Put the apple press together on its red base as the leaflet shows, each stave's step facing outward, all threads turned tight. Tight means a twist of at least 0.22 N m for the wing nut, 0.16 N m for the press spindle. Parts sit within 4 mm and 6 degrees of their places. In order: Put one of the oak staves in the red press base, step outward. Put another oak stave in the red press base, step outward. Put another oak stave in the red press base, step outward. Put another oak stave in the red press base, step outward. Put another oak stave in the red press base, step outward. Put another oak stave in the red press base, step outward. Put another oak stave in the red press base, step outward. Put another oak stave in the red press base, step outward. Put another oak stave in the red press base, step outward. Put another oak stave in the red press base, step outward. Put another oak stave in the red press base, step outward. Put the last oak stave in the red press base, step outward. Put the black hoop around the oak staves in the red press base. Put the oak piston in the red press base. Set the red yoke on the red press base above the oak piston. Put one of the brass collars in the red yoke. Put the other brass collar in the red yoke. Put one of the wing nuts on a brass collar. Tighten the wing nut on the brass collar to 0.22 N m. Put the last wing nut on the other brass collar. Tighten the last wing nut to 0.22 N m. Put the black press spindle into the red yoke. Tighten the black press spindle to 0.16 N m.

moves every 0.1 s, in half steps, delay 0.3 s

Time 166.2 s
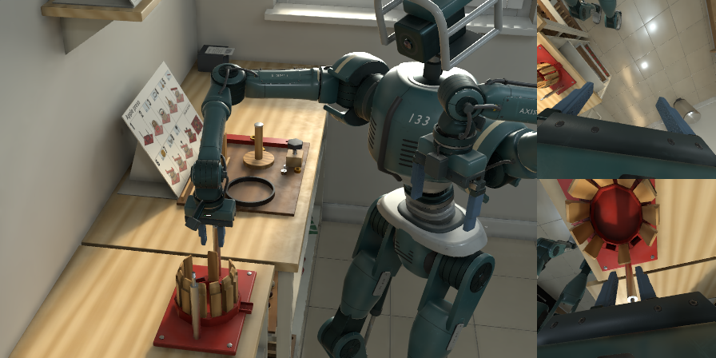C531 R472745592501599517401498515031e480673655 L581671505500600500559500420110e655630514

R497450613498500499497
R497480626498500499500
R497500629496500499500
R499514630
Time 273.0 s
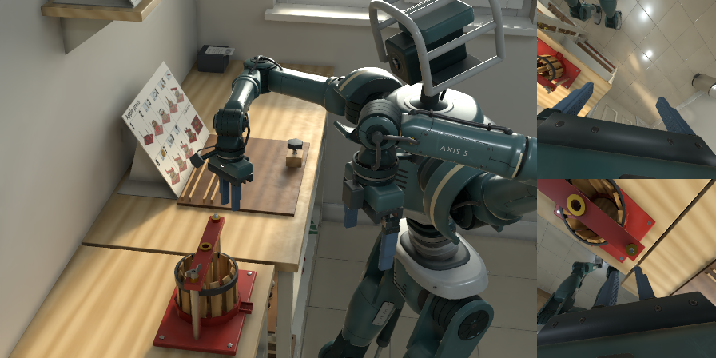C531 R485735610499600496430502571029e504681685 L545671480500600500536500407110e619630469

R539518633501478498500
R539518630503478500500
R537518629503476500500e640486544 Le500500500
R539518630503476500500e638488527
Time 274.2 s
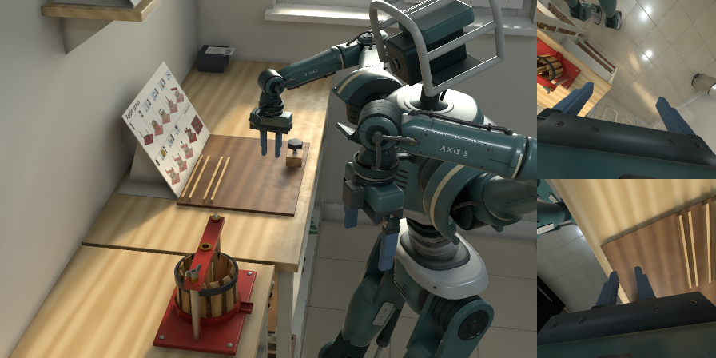C531 R510746694500600497404501527029e581673710 L545671480500600500536500407110e619630469

R537518629502474501500e516506495
R538518632502476501500e510508497
R536518631502476501500e496512502
R536522628503476500500e482518507
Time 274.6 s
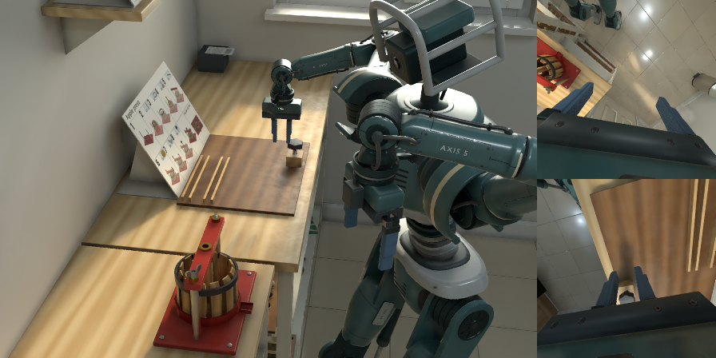C531 R518750721501600498400501510029e587674708 L545671480500600500536500407110e619630469

R531538614503478500500e471530511
R527556599503482500500e463540509
R518576572502486501500e460546510
R510586546502490501500e458546508
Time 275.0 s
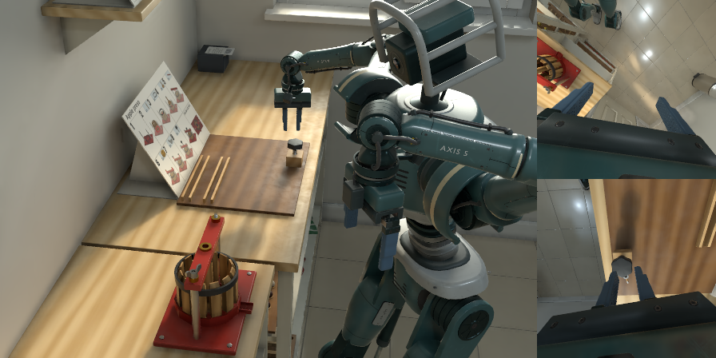C531 R526756748501600499400501493029e585678709 L545671480500600500536500407110e619630469

R501576521e470540503
R497556508
R496532502
R498516499
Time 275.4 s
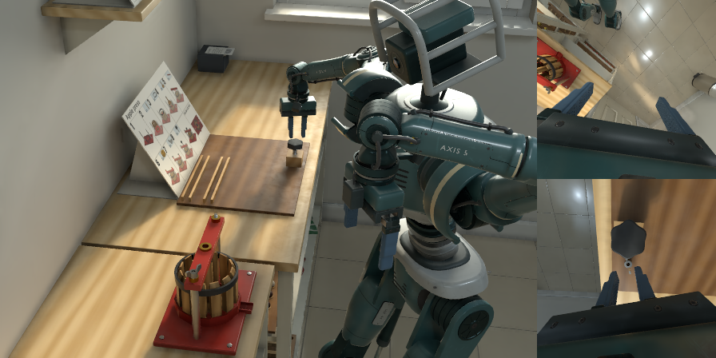C531 R530772759500600499401500486029e577688710 L545671480500600500536500407110e619630469

hold
hold
hold
hold
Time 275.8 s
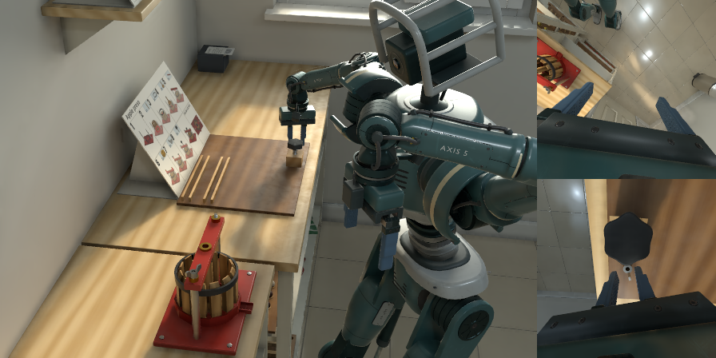C531 R529777759500600499401500486029e575690710 L545671480500600500536500407110e619630469

hold
R499516504499500502500
R498532509499500504500
R497538508
R499532502
R500518500
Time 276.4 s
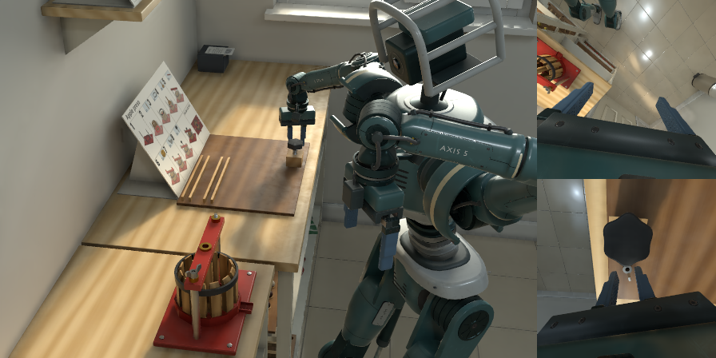C531 R529779760499600499401499486029e574692710 L545671480500600500536500407110e619630469

R500506500
hold
R500500500500500500471
hold
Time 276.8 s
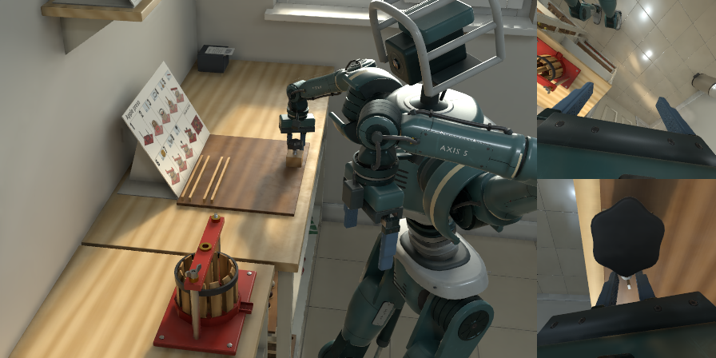C531 R529785760498600499401498486029e572695710 L545671480500600500536500407110e619630469

hold
hold
hold
hold
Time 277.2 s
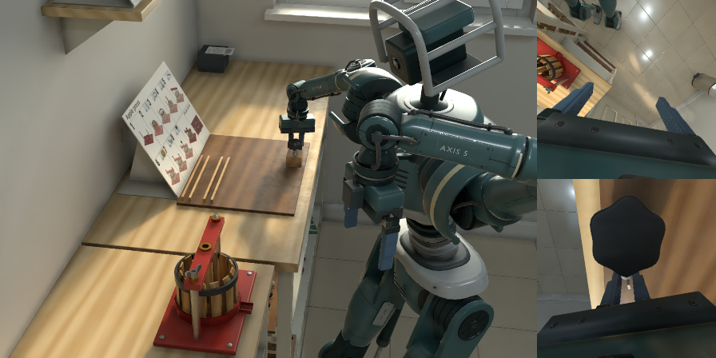C531 R529785760498600499401498486017e572695710 L545671480500600500536500407110e619630469

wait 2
R501472498
R500442497
R497408488498496499500e534452501
R491388473497494500500
R484384452500492500500
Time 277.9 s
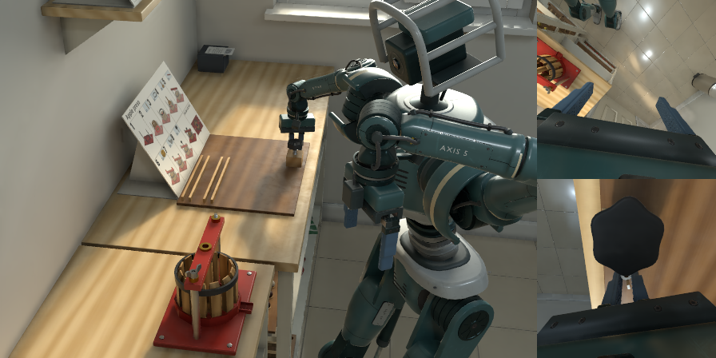C531 R529781760498600499401498486017e575691710 L545671481500600500536500407110e619630469

R478392430500488500500
R471410410498484499500e540454488
R465430395498480499500e531470489
R460452384498478499500
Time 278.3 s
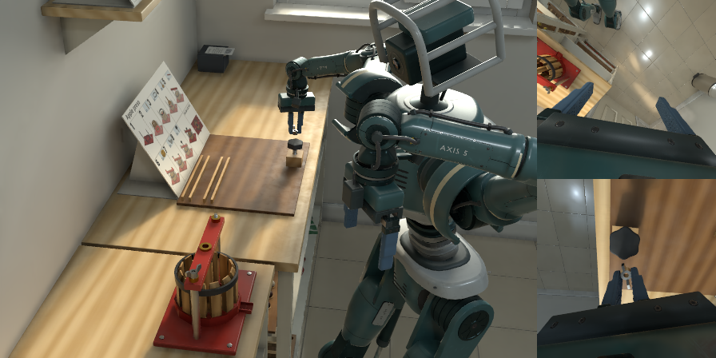C531 R526758753498600500402498481017e584678709 L545671480500600500536500407110e619630469

R459466376498478499500
R459472373498478499500e494488501
R459476373497478500500e484498505
R457476372497478500500e473500509
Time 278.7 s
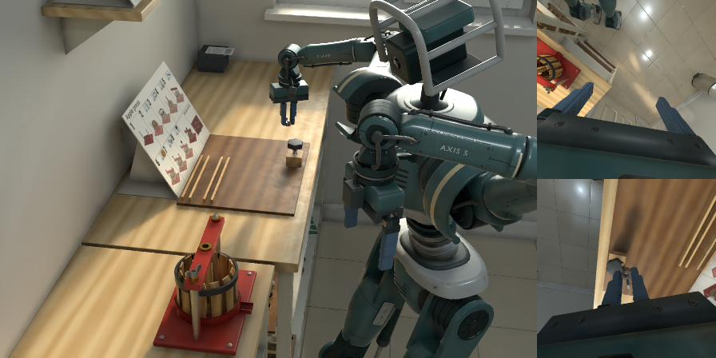C531 R519744731499600500406499467017e588672707 L545671480500600500536500407110e619630469

R456476373499476502500e456498512
R456476373500476500500e443504515
R459476373498476499500
R459476373498478499500
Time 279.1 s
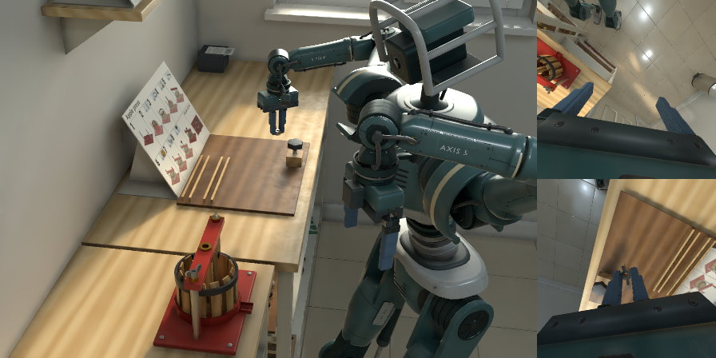C531 R510739704499600499412499452017e582671709 L545671480500600500536500407110e619630469

R458476374498478499500
R458476374500478500500
R459476376500476500500
R459474376500476500500
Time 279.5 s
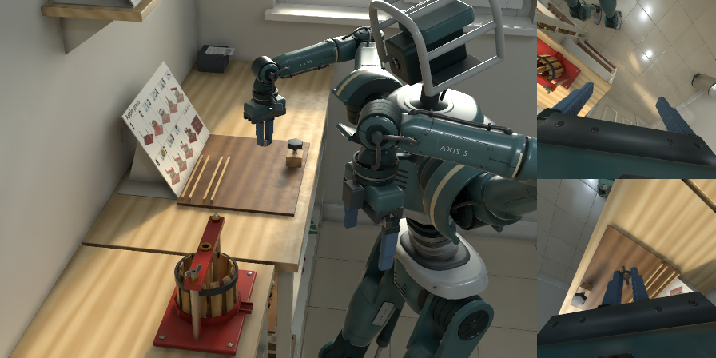C531 R501733677500600499421499438017e564672712 L545671480500600500536500407110e619630469

R458474374497478500500
R458476374497478500500
R458476377500478500500
R456474376500476500500e370514416
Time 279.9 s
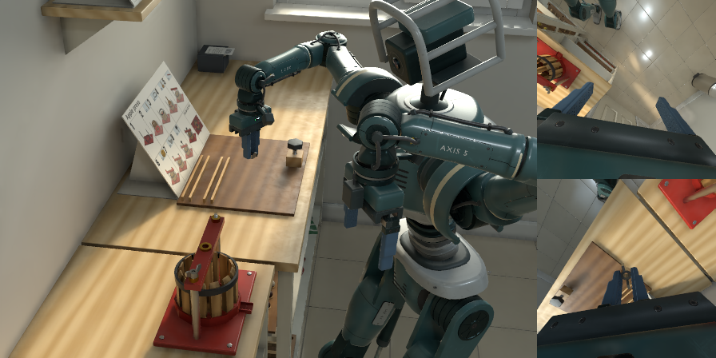C531 R492728651500600500433500426017e536677707 L545671480500600500536500407110e619630469

R458474374500476500500e383502406
R460476378499478502500e399500395
R463482386499480502500e418502400
R472504411499484502500
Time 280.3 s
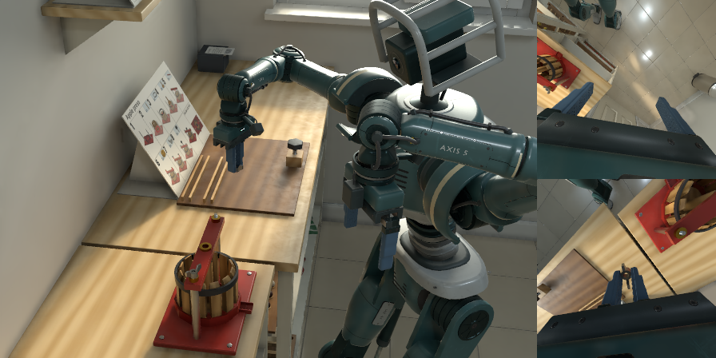C531 R482723625501600500447500415017e508681690 L545671480500600500536500407110e619630469

R481526440500488500500
R489540471
R497542490499498502500
R500530500
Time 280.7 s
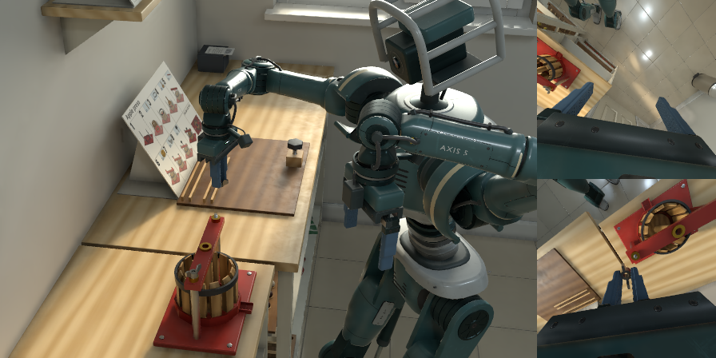C531 R475721603501600500458500409017e495682672 L545671480500600500536500407110e619630469

R500516500
hold
hold
hold
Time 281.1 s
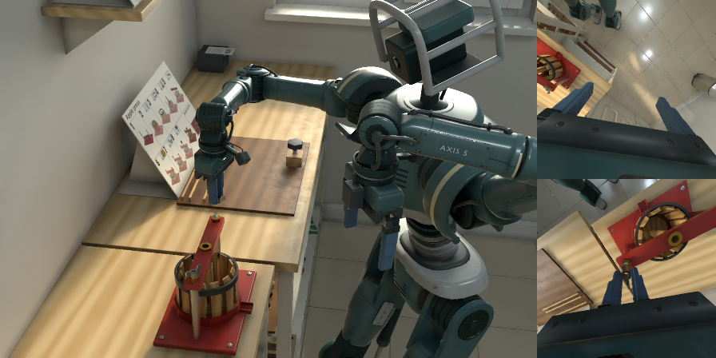C531 R475728601500600500460500408017e495685672 L545671480500600500536500407110e619630469

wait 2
R499500502
R494500505
R494502505
R498506503
R500510500
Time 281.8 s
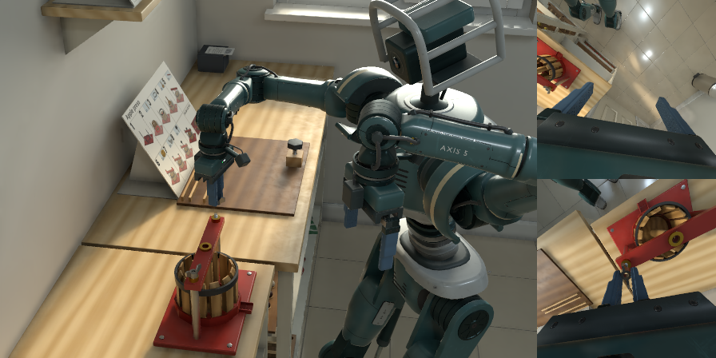C531 R474729601500600500460500408017e495685672 L545671480500600500536500407110e619630469

R500512500
R500512500
R500512500
R500512500
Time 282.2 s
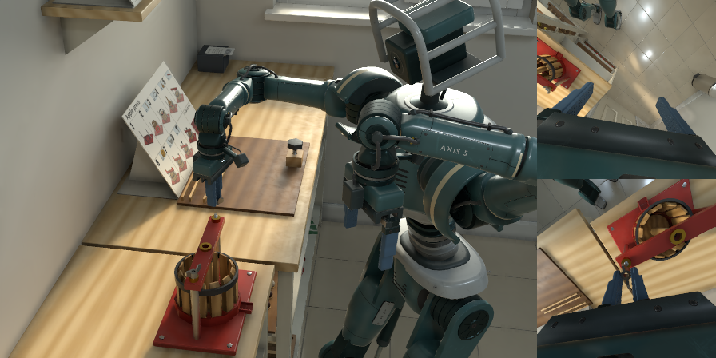C531 R474730601500600500460500408017e495685672 L545671480500600500536500407110e619630469

R500512500
R500512500
R500512500
R500512500
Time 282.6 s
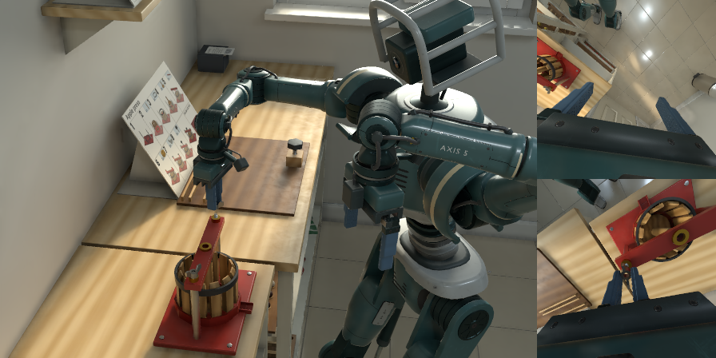C531 R474733601500600500460500408017e496686673 L545671480500600500536500407110e619630469

R500512500
R500512500
R500510500
R500510500
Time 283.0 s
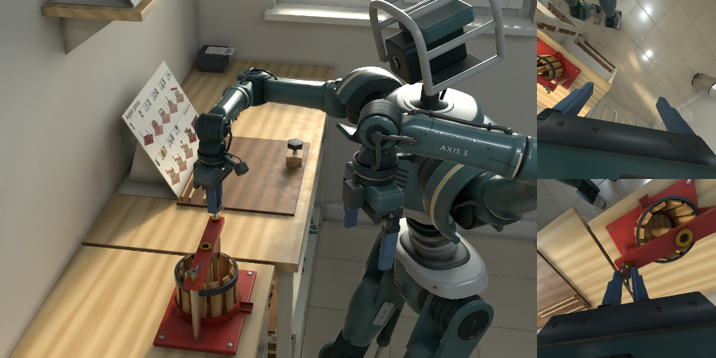C531 R474735601500600500460500408017e496687673 L545671480500600500536500407110e619630469

R500512500
R500510500
R500500500
hold
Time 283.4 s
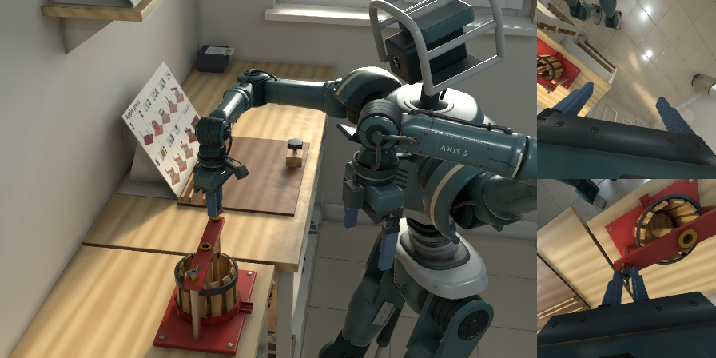C531 R474738601500600500460500408017e496688673 L545671480500600500536500407110e619630469

hold
hold
hold
hold
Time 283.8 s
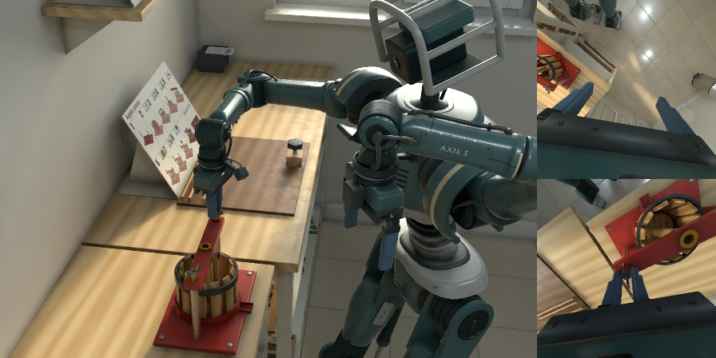C531 R474738601500600500460500408017e496688673 L545671480500600500536500407110e619630469

R500500500500534500500
R499502502500566500500
R499502502500580500500
R499502502500582500500
R499502502500582500500
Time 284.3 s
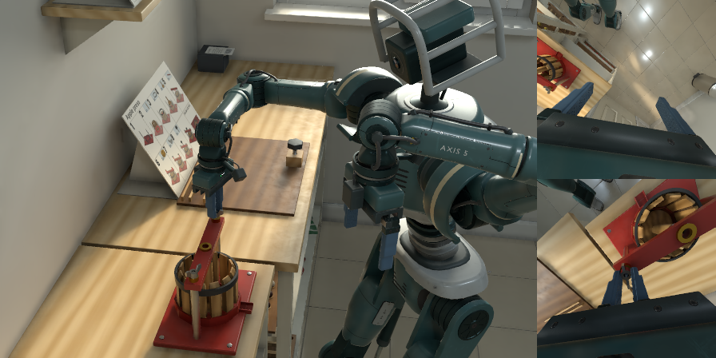C531 R474738601500600500440500420017e496689673 L545671480500600500536500407110e619630469

R499502502500576500500
R499502502500550500500
R497502500500520500533
hold
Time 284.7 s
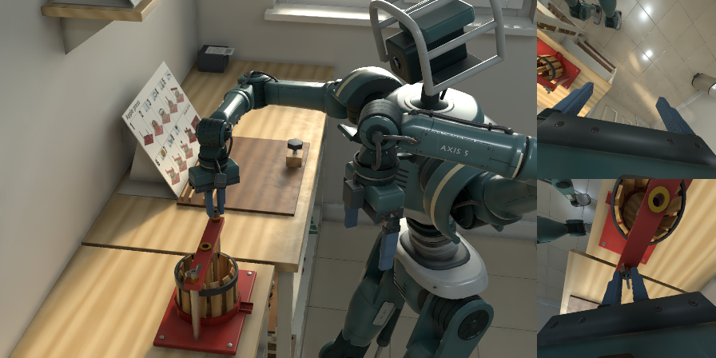C531 R474738602500600499406500466017e496689673 L545671480500600500536500407110e619630469

hold
hold
hold
hold
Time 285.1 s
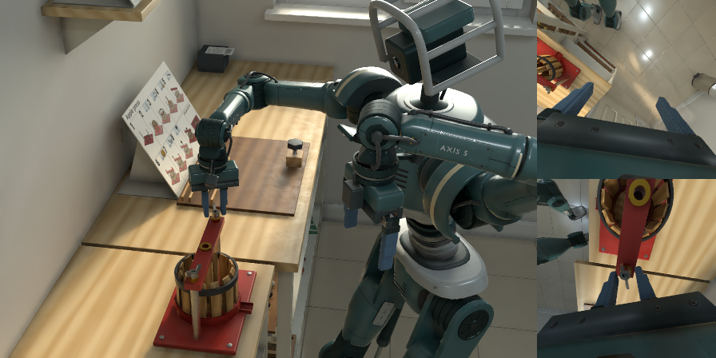C531 R473738602500600499403500475039e496690673 L545671480500600500536500407110e619630469

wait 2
R503494500
R504490495
R507492480
R507498465
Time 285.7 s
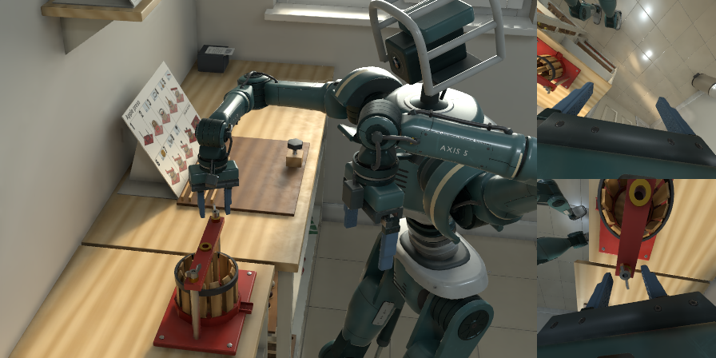C531 R474738602500600500403500475050e496690673 L545671480500600500536500407110e619630469

R482500458
R454500462
R446500482
R453500502
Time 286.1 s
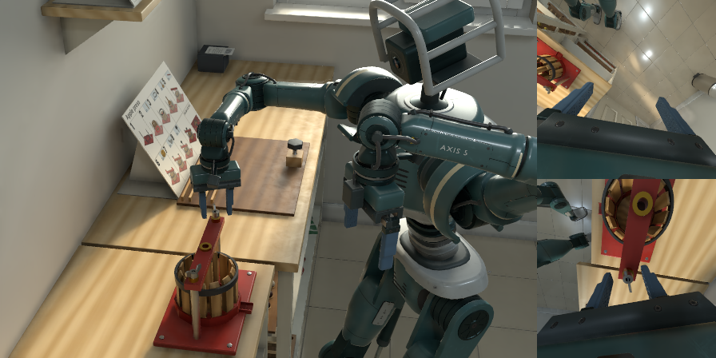C531 R475737597500600500403500475050e493690667 L545671480500600500536500407110e619630469

R463500522
R470500535
R485502546
R497502550
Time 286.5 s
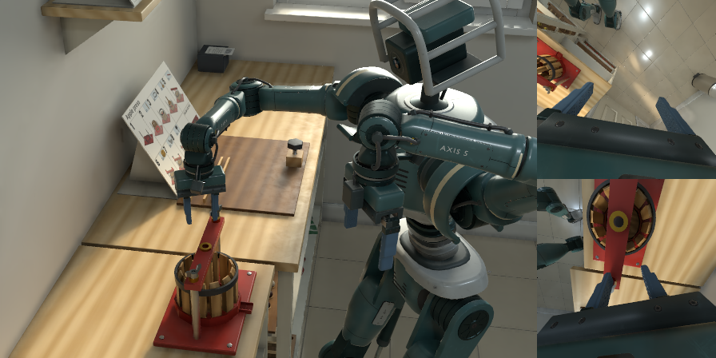C531 R464737594500600500403500475050e492690664 L545671480500600500536500407110e619630469

R514502544
R527500531
R535500514
R540500498e506492512
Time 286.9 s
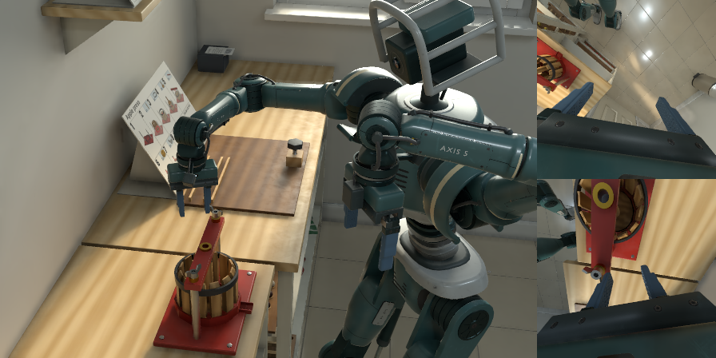C531 R462737603500600499403499475050e495689672 L545671480500600500536500407110e619630469

R539500479
R530500465
R516500452
R503500450
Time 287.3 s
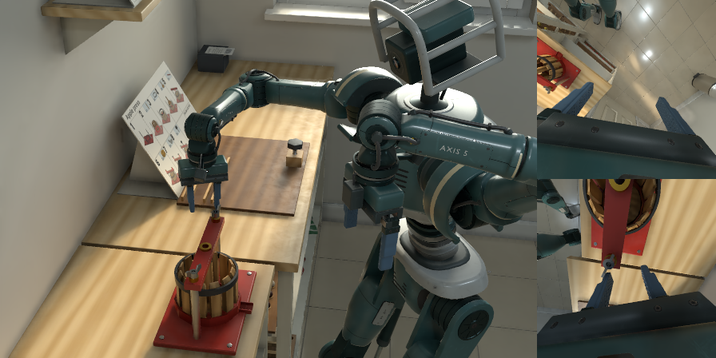C531 R469737605500600499403499475050e497688674 L545671480500600500536500407110e619630469

R487500455
R473500469
R463500486
R460500502
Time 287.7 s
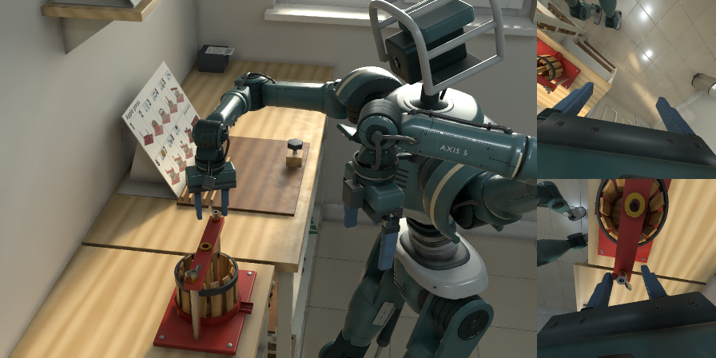C531 R472737596500600500403500475050e493689666 L545671480500600500536500407110e619630469

R463500522
R469500537
R482500547
R497502550
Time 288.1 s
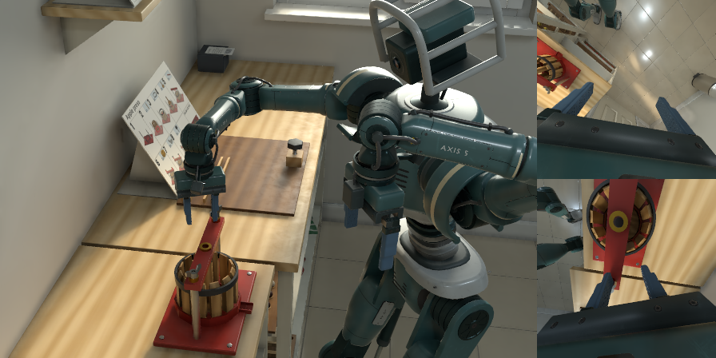C531 R465737594500600500403500475050e492689664 L545671480500600500536500407110e619630469

R514502544
R529500532
R536500515
R540502498
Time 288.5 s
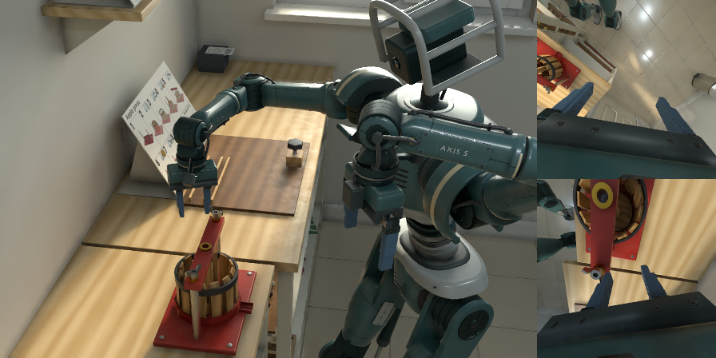C531 R462737603500600499403500475050e495689672 L545671480500600500536500407110e619630469

R537502478
R529500462
R516500452
R503500450
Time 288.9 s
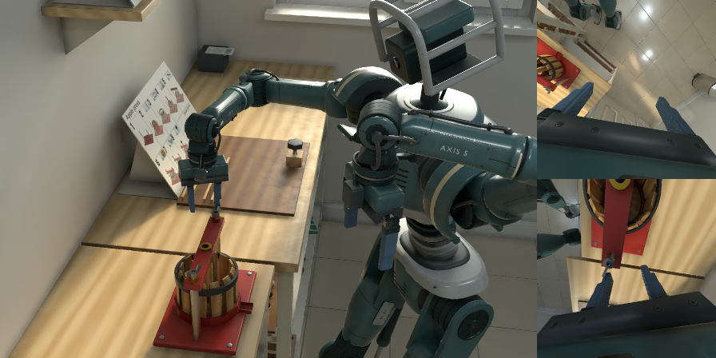C531 R469737605499600499403499475050e497689674 L545671480500600500536500407110e619630469

R487500457
R473500469
R463500486
R460500502
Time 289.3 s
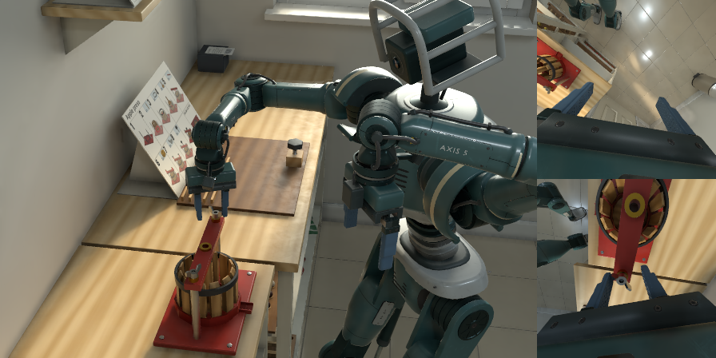C531 R472738596500600500403500475050e493690666 L545671480500600500536500407110e619630469

R463500522
R469500537
R482500547
R497502550
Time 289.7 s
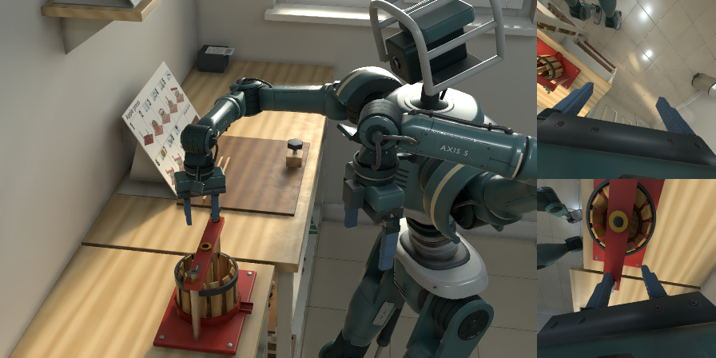C531 R465738594500600500403500475050e492690664 L545671480500600500536500407110e619630469

R514502544
R529502532
R536500515
R540500498
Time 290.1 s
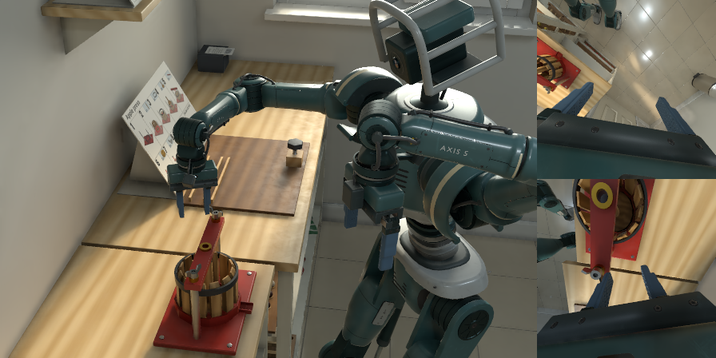C531 R462738603500600499403500475050e495689671 L545671480500600500536500407110e619630469

R537500478
R531500463
R518500453
R503500450
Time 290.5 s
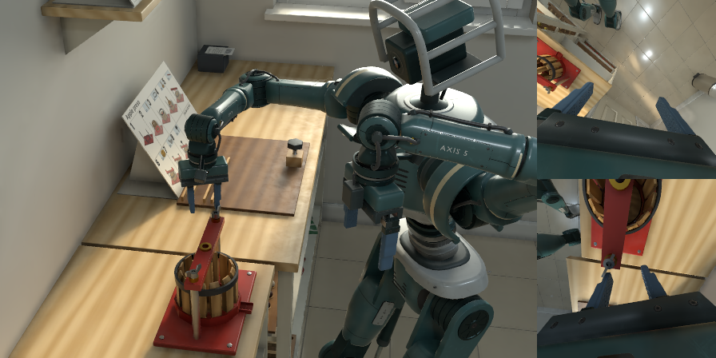C531 R469738605499600499403499475050e497689674 L545671480500600500536500407110e619630469

R486500456e479494459
R473502469e484494468
R463500486
R460500502
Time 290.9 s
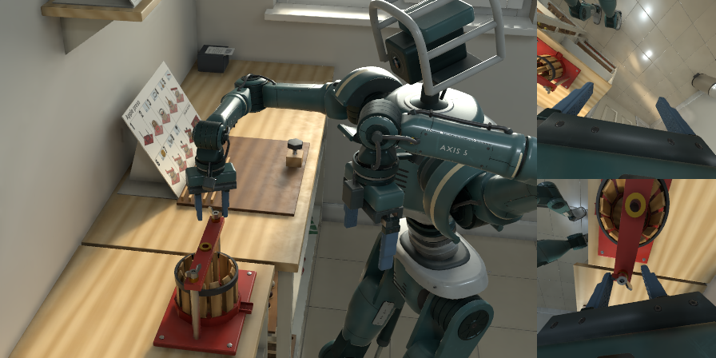C531 R472738596500600500403500475050e493690666 L545671480500600500536500407110e619630469

R463500522
R469500537
R484500548
R497502550
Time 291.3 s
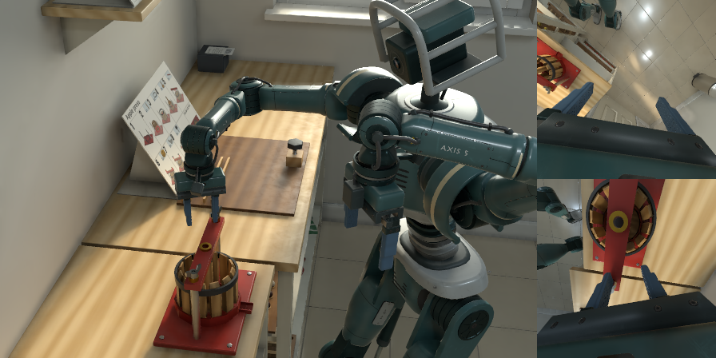C531 R465738594500600500403500475050e492689664 L545671480500600500536500407110e619630469

R513502543
R527500531
R536500515
R540500500
